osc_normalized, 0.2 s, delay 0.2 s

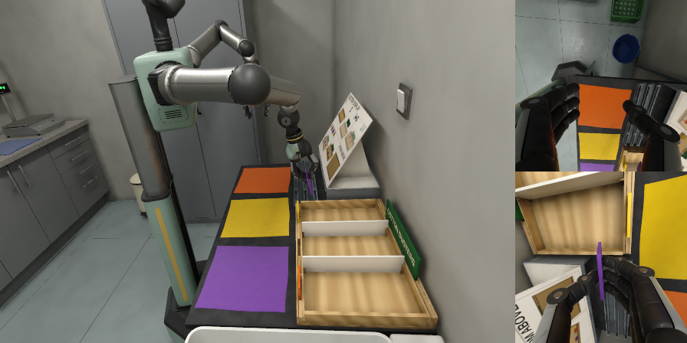R 493 -287 161, 23 -6 -97, -94 26 -24, 1, tips 0 -10 144, 23 9 146, 0 9 147, -23 9 147. L 401 234 271, 0 0 -100, 96 -27 0, 65, tips 0 42 145, 23 -40 147, 0 -40 147, -23 -40 147. Base. Camera 216 -1206 682, 9 89 -45, 98 -16 -11

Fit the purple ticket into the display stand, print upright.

[-0.136, -0.260, -0.005, 0.024, 0.086, 0.000, 1.00, 0.000, 0.000, 0.000, 0.000, 0.000, 0.000, 0.000, 0.000, 0.000, 0.000, 0.000, 0.000, 0.000, 0.000, 0.000, 0.000, 0.000, 0.000, -0.02, 0.000, 0.000, 0.000, 0.000, 0.000, 0.000, 0.000, 0.000, 0.000, 0.000, 0.000, 0.000, 0.000, 0.000, 0.000]
